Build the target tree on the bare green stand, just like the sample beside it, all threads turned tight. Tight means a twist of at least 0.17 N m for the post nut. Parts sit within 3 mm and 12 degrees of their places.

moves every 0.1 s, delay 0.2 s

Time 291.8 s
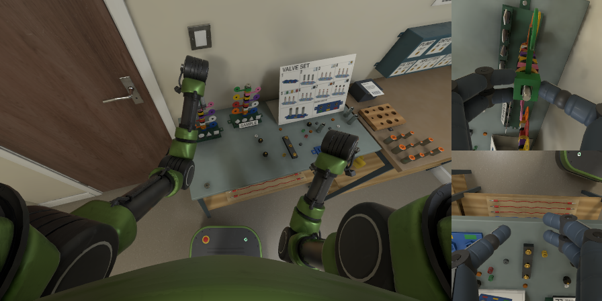C560 R597660323500600500408500462038t500472645i512527647m488527647e557656251 L469644394500600500464500593021t500519629i512481630m488481630e458633305 E500560

R458504498500483500500 L498495498t500502500i500498500m500498500
R447505497500479500500 L498489497t500503500i500497500m500497500
R441506497500476500500 L496482494t500504500i500496500m500496500
R439506497500475500500 L488474483500498500500t500507500i500494500m500494500
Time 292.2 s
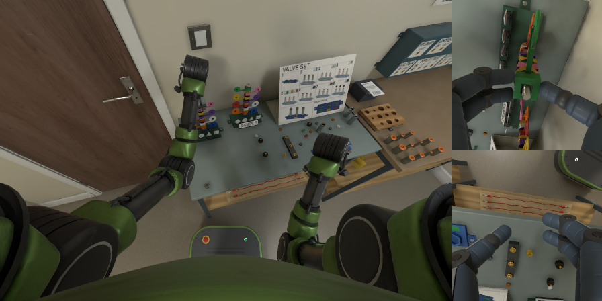C560 R588661322500600500414500449037t500473645i512526647m488526647e555656247 L468644394499600500464500593025t500521629i512480630m488479631e458633305 E500560

R439507497500474501500 L479471469501495500500t500505500
R440506497500474501500 L469477454502492499500
R441506496500474501500 L463487444503491499500
R441505495500475501500 L459497439503490499500
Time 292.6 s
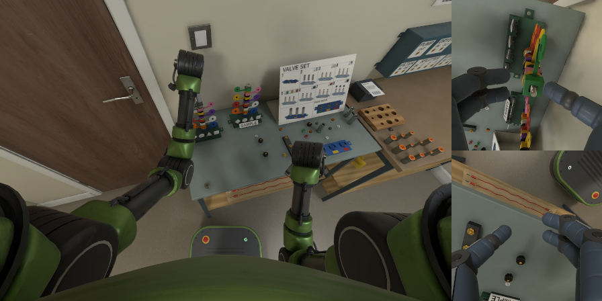C560 R568663322501600500431501427036t500473645i512526647m488526647e555656238 L464636388500600501461499592036t500527629i512474630m488474631e458633306 E500560

R442505495501475501500 L457503438504489500500
R442505495500475501500 L455507438504487500500
R441505495500474501500 L453509439504486500500
R440505495500474501500 L452509441503485500500
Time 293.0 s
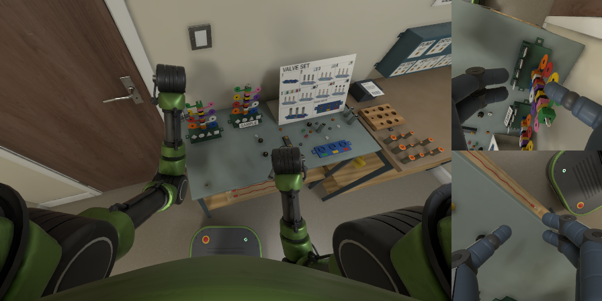C560 R550665321501600500455501411036t500473645i512526647m488526647e558655234 L452635370500600506451495587037t500528629i512473630m488473631e452642295 E500560

R439505494500474501500 L450509443502483500500
R437505493500475501500 L448509445501481500500
R436505493500475501500 L447509446501480500500
R433505493500475501500 L446510449500479500500
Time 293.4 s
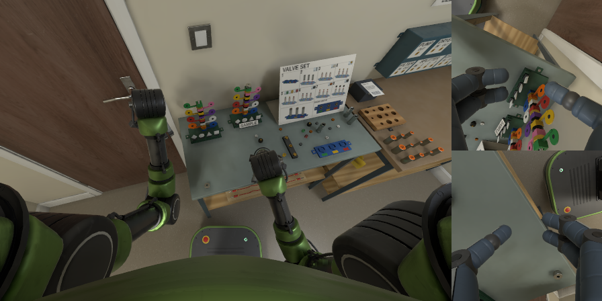C560 R530666319501600500482500402036t500473645i512526647m488526647e560655236 L436638351500600510437492577037t500528629i512473630m488473631e446650280 E500560

R430505492500475501500 L445511450500477501500
R428506491500475501500 L445517453499476500500
R428505492500476501500 L448525456498476500500
R429505492500477501500 L455536463494479498500
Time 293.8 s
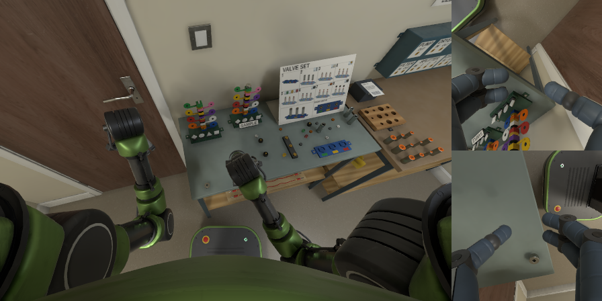C560 R508668317501600500510500401036t500473645i512526647m488526647e559656242 L418641335498599510420492559037t500528629i512473630m488473631e442654267 E500560

R434505492499479501500 L465544470491483497500
R447505494499483501500 L478542481492489497500
R462503496500488501500 L489534489495494498500
R479502497500493501500 L496520495
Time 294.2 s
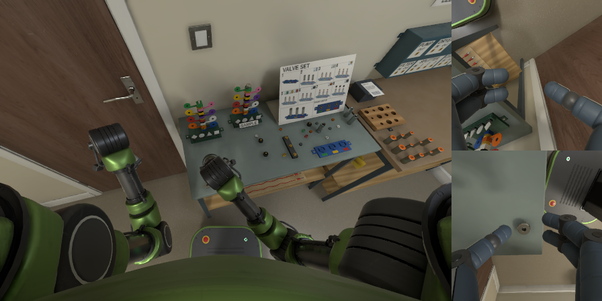C560 R486670314501600500535500406036t500473645i512526647m488526647e552656250 L404653323499600503408498540037t500528629i512473630m488473631e442656256 E500560

hold
hold
hold
hold
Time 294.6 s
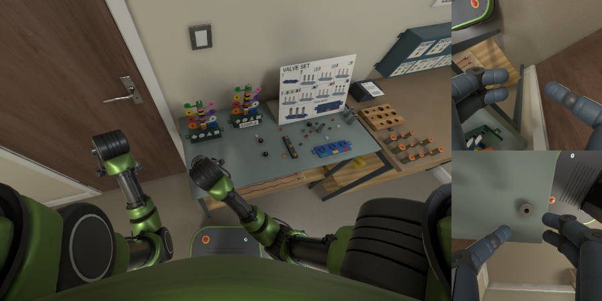C560 R478671314500600500543500410036t500473645i512526647m488526647e547656253 L402660321500600500407500537037t500528629i512473630m488473631e443656251 E500560

hold
hold
R502499499
L502499499
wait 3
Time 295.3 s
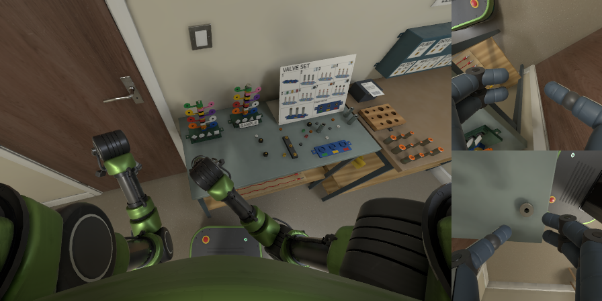C560 R479671314500600500543500410036t500473645i512526647m488526647e548656252 L402660321500600500407500537037t500528629i512473630m488473631e443656251 E500560

R501504499
R501510499
R501521500
R501530500
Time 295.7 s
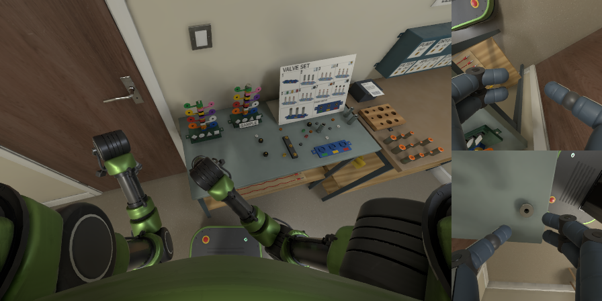C560 R479672314500600500543500410036t500473645i512526647m488526647e548656252 L403660321500600500407500537037t500528629i512473630m488473631e443656251 E500560

R501536500
R501537500
R501531499
R501522499
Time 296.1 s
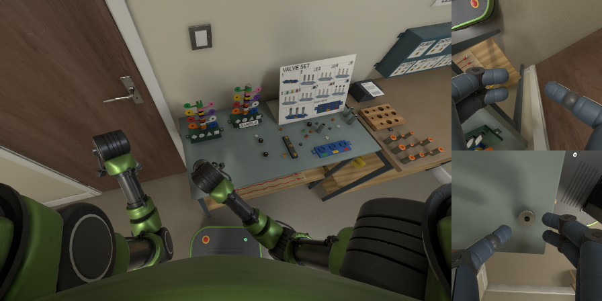C560 R479681314500600500543500410036t500473645i512526647m488526647e550656250 L403660321500600500407500537037t500528629i512473630m488473631e443656251 E500560

R501512499
hold
R501502499
hold
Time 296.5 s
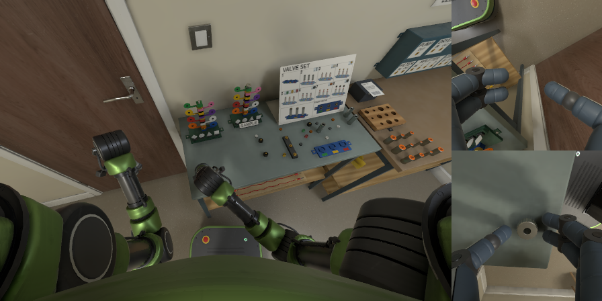C560 R479688314500600500543500410036t500473645i512526647m488526647e553656249 L403660321500600500407500537037t500528629i512473630m488473631e443656251 E500560

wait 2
Rt500505500i500494500m500495500
hold
Ri500494500m500495500
Rt500505500i500494500m500495500
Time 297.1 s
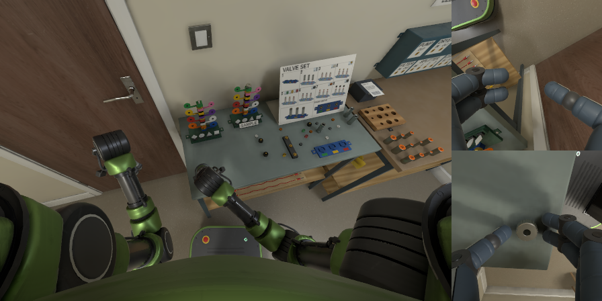C560 R479689314500600500543500410032t500475645i512524647m488524647e553656248 L403660321500600500407500537037t500528629i512473630m488473631e443656251 E500560

Rt500504500i500494500m500495500
Rt500504500i500494500m500495500
Rt500505500i500494500m500495500
Ri500494500m500495500
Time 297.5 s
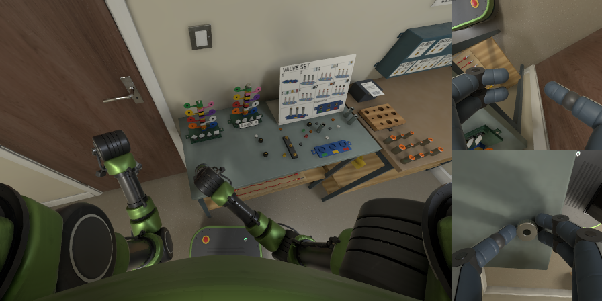C560 R479689314500600500543500410022t500480645i512518647m488519647e553656248 L403660321500600500407500537037t500528629i512473630m488473631e443656251 E500560

Rt500502499i500497499m500498499
Rt500507497i500494497m500495498
Rt500512495i500491496m500491496
Rt500513495i500490496m500490496
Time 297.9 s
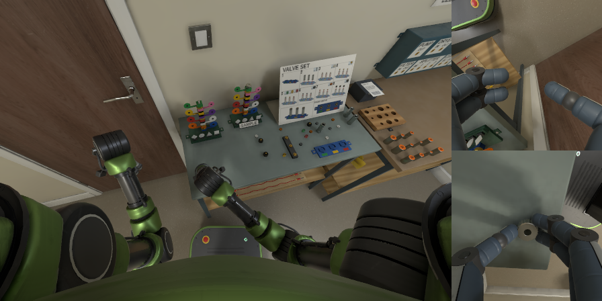C560 R479689314500600500543500410017t500481646i512514648m488517647e553656248 L403660321500600500407500537037t500528629i512473630m488473631e443656251 E500560

R500496501m500490496
R500490505500501500500
R498479515500502500500
R497467527500504500500
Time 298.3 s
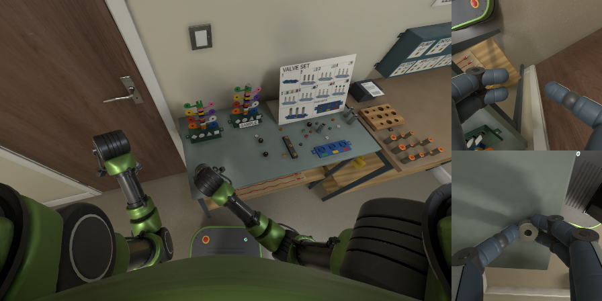C560 R479688314500600500543500410015t500483645i512513647m488516646e553656249 L403660321500600500407500537037t500528629i512473630m488473631e443656251 E500560

R495457539501504500500
R494452548501505500500
R494451552500505500500
R494451555500505500500
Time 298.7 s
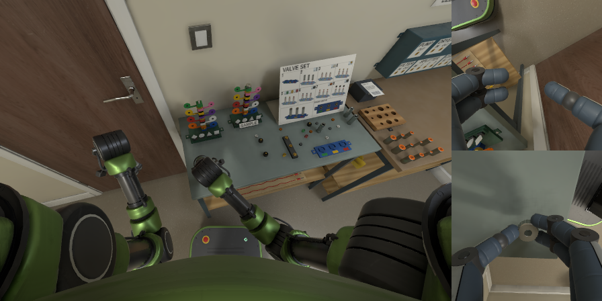C560 R478680321500600500540500408015t500483645i512513647m488516646e547656254 L403660321500600500407500537037t500528629i512473630m488473631e443656251 E500560

R494451556500504500500
R494452557501504500500
R494453557501504500500
R494455558501504500500
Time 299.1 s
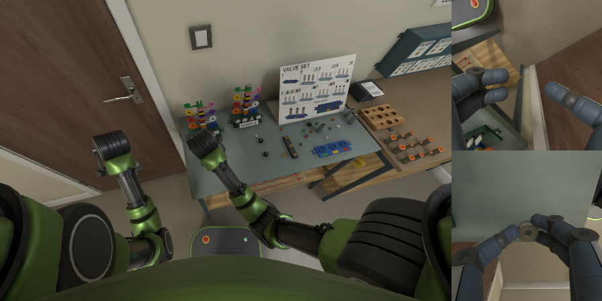C560 R475664339500600500535500406015t500483645i512513647m488516646e534651269 L403660321500600500407500537037t500528629i512473630m488473631e443656250 E500560

R495456559501504500500
R495456560
R495457561500503500500
R495458561500503500500
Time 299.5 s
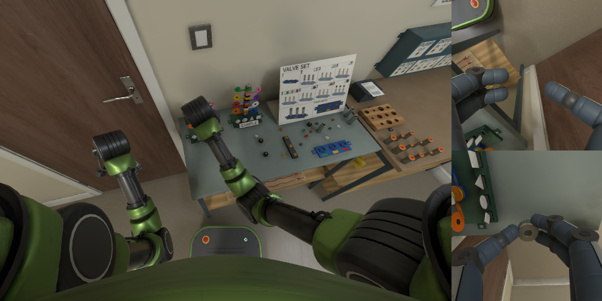C560 R473650358500600500530500405015t500483645i512513647m488516646e524642285 L403660321500600500407500537037t500528629i512473630m488473631e444656250 E500560

R496461561
R495464560501502501500
R497473553
R497485540
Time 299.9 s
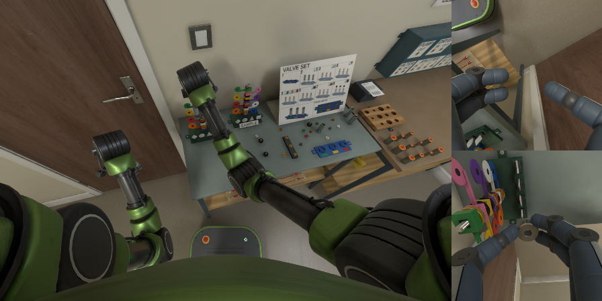C560 R471637378501600499528499404015t500483645i512513647m488516646e517628302 L403660321500600500407500537037t500528629i512473630m488473631e444656250 E500560

R499495525
hold
hold
hold
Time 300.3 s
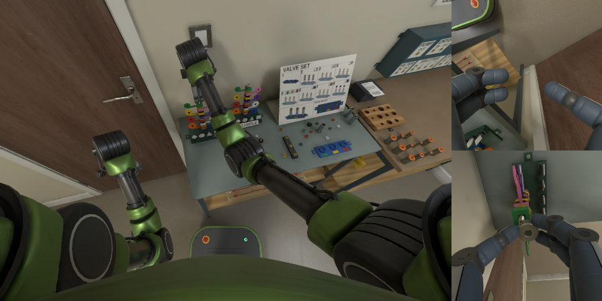C560 R470631393500600500526499404015t500483645i512513647m488516646e515616311 L403660321500600500407500537037t500528629i512473630m488473631e444656250 E500560

hold
hold
R502501500
R502503500
R502505500
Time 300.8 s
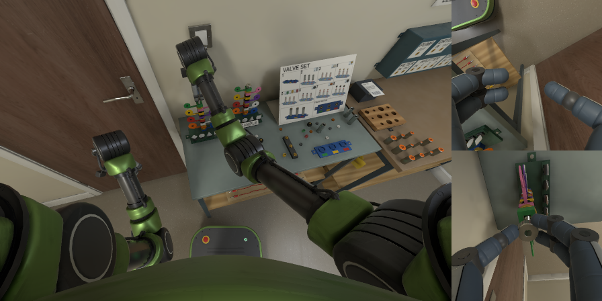C560 R469631394500600500526500404015t500483645i512513647m488516646e515615312 L403660321500600500407500537037t500528629i512473630m488473631e444656250 E500560

R501505500
R501505499
R501505499
R501506499
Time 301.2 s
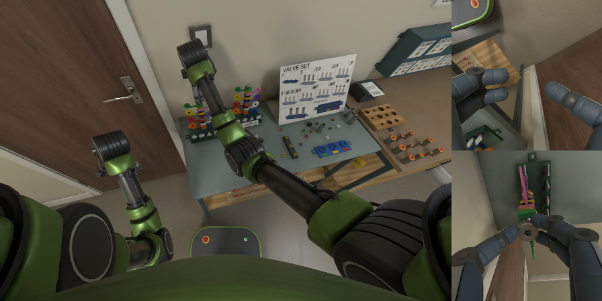C560 R470633394500600500526500404015t500483645i512513647m488516646e515616312 L403660321500600500407500537037t500528629i512473630m488473631e444656250 E500560

R501506499
R501506499
R501507499
R501505499
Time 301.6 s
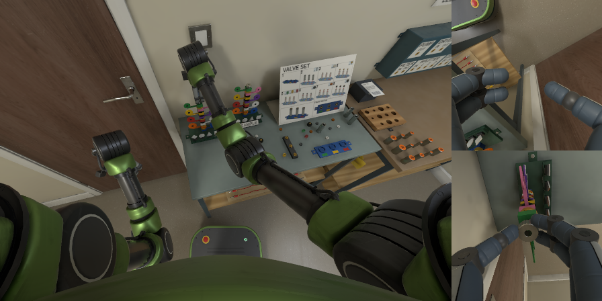C560 R469635395500600500526500404015t500483645i512513647m488516646e515617311 L403660321500600500407500537037t500528629i512473630m488473631e444656250 E500560

R501502499
hold
hold
R501501500500508500500
R501501499500516500500
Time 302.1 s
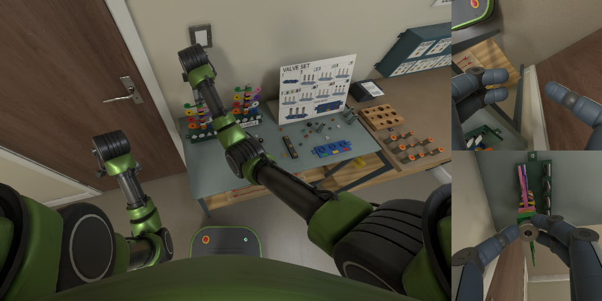C560 R469636395500600500526500404015t500483645i512513647m488516646e515617311 L403660321500600500407500537037t500528629i512473630m488473631e444656250 E500560

R501501499500522500500
R501501499500524500500
R501501499500525500500
R501501499501525500500
